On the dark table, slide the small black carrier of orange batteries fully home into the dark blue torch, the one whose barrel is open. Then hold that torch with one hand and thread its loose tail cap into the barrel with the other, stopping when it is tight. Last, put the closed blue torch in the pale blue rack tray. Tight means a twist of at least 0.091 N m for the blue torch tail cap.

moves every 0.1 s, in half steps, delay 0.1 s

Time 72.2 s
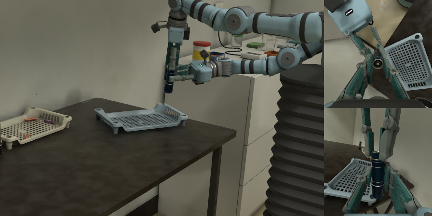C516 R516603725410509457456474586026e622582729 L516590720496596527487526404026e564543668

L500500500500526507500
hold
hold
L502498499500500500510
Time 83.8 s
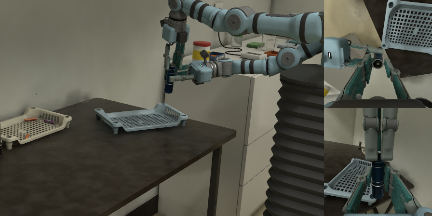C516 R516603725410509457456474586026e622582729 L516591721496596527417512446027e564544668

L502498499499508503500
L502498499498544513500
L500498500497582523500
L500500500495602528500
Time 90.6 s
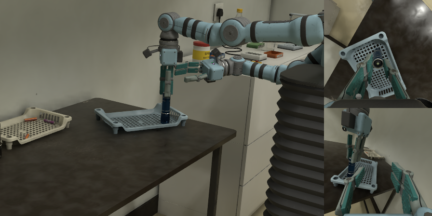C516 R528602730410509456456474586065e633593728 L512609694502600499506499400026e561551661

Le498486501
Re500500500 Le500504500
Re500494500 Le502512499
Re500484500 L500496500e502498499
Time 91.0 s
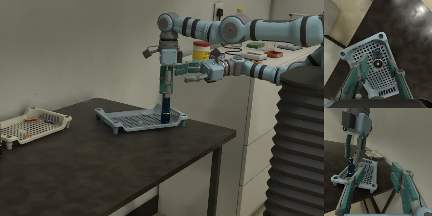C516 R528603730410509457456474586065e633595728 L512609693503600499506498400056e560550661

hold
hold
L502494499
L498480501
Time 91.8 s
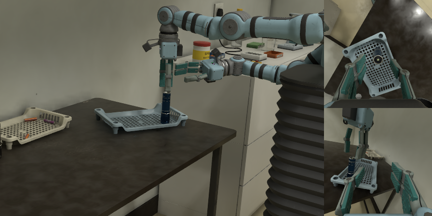C516 R528602730410509456456474586065e633594728 L511602694503600499506499400060e560547661

L502456499
L502472499
L500486500
hold
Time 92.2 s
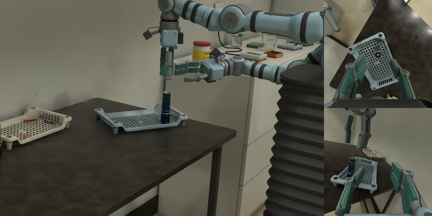C516 R528602730410509456456474586065e633594728 L511593694503600499506499400060e560541662

hold
hold
hold
hold
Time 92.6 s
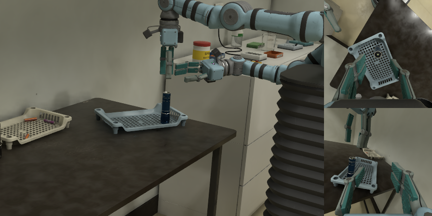C516 R528602730410509456456474586065e633594728 L511592694503600499506498400060e560539662

hold
hold
hold
hold
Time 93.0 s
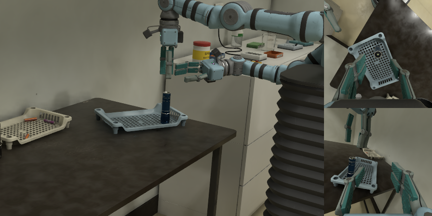C516 R528602730410509456456474586065e633594728 L511592694503600499506498400060e560539662

hold
hold
hold
hold
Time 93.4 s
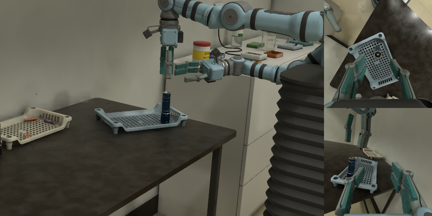C516 R528602730410509456456474586065e633594728 L511592694503600499506498400060e560539662

done
